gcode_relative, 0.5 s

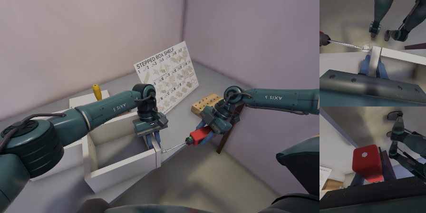R 383 -316 84, -2 52 -85, -100 -3 0, 42. L 404 -131 95, -38 -1 -93, -4 100 0, 18. Base. Head -22 42. Camera 107 -32 578, 69 -28 -67, -37 -93 0

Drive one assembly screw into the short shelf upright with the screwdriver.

T1 G91 G1 X0.1 Y3.9 Z-0.2 A0.0 B0.0 C0.0 S31.8
T2 G91 G1 X0.0 Y-1.9 Z-0.6 A-0.3 B0.1 C0.5 S0.0
